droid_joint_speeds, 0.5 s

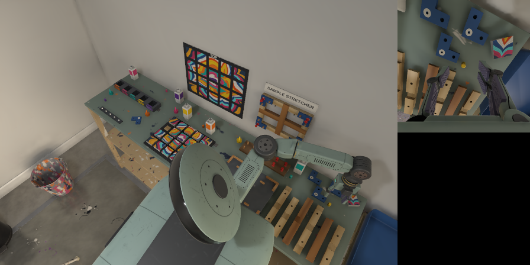R joints -1 109 90 83 71 92 -97, 643 -380 81, -1 1 -100, 25 -97 -1, 62. Torso joints 609. Base. Camera -84 -145 1162, 52 36 -77, 53 -85 -4

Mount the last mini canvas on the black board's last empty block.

[0.61, -0.12, 0.21, -1.00, 0.08, 0.07, -0.02, 0.48, 0.000, 0.000, 0.000, 0.000]
